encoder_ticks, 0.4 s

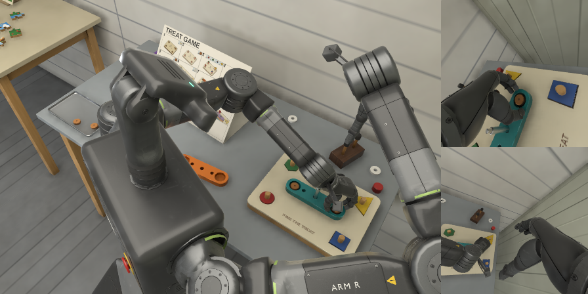R joints 115 34 -73 102 -99 101 -114, 456 -114 458, 0 0 -100, 100 0 0, 96, tips 15 -12 123, 21 106 124, 4 106 125, -13 107 122, -28 104 102. L joints 85 4 -108 81 47 -58 78, 513 -97 68, 0 0 -100, -95 31 0, 44, tips 15 -17 124, 24 -76 126, 7 -77 125, -10 -41 63, -22 -39 58. Torso joints 326. Base. Camera -97 -394 1010, 35 55 -76, 85 -53 1
3357,2438,1214,3214,924,3198,751,96,15,-12,123,21,106,124,4,106,125,-13,107,122,-28,104,102,3011,2094,824,2971,2588,1392,2936,44,15,-17,124,24,-76,126,7,-77,125,-10,-41,63,-22,-39,58,326,0,0,2048

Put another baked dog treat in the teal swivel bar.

3357,2438,1214,3214,924,3197,751,96,15,-12,123,21,106,124,4,106,125,-13,107,122,-28,104,102,3014,2093,828,2964,2585,1397,2933,45,15,-17,124,24,-76,125,7,-77,125,-10,-41,65,-22,-39,59,326,0,0,2048
